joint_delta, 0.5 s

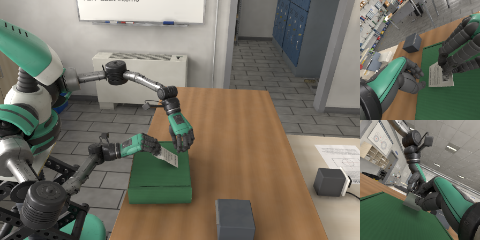R joints 85 55 -101 135 148 76 -70, 531 -80 940, 82 20 -54, 56 -3 83, 0, tips 16 42 124, 21 54 125, 4 55 125, -12 50 121, -27 52 109. L joints 108 17 -94 69 104 -53 -14, 617 -64 927, 1 0 -100, -45 89 -1, 12, tips 15 -33 124, 21 -60 125, 4 -60 125, -12 -61 121, -28 -63 109. Torso joints 179. Base. Camera 561 -1020 1597, 6 87 -49, 100 -6 1

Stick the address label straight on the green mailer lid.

R478498486497467509511501t500504499i500499499m500499500r500501500l500500500 L507505479551481526551501t500501500i500500500m500500500r500500500l500500500 B500500500
